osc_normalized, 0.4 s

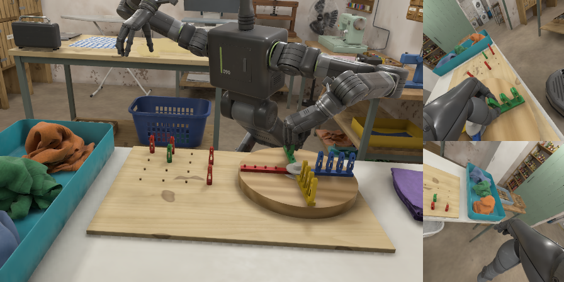R 437 -185 274, 0 0 -100, 100 0 0, 96, tips 15 -12 123, 21 106 124, 4 106 125, -13 107 122, -28 104 102. L 388 409 85, -8 -11 -99, -65 76 -3, 0, tips 16 -35 124, 17 -55 126, 7 -45 63, -11 -43 56, -22 -42 51. Base. Camera 1253 773 510, -72 -55 -42, -62 78 4

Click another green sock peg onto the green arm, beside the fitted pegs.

[-0.006, -0.005, 0.002, 0.000, 0.000, 0.000, -1.00, 0.000, 0.000, 0.000, 0.000, 0.000, 0.000, 0.000, 0.000, 0.000, 0.000, 0.000, 0.000, 0.000, 0.000, 0.000, 0.001, -0.002, -0.087, 0.000, 0.000, 0.000, 1.00, 0.000, 0.000, 0.000, 0.000, 0.000, 0.000, 0.000, 0.000, 0.000, 0.000, 0.000, 0.000, 0.000, 0.000, 0.000, 0.000, 0.000, 0.000]
